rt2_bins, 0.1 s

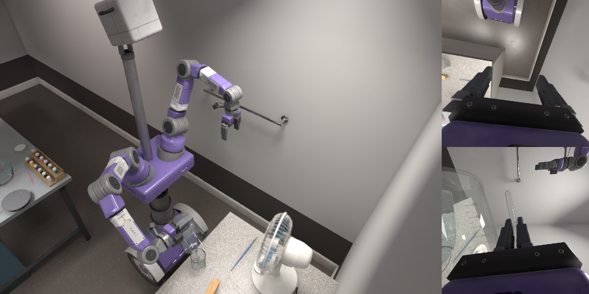R 475 -203 275, 5 100 -6, -12 7 99, 12. L 348 251 400, 0 0 -100, 0 100 0, 94. Camera 1015 -709 1378, -44 59 -68, 79 62 2

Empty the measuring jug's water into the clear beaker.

0 131 127 129 130 133 128 255 128 128 128 128 128 128 0
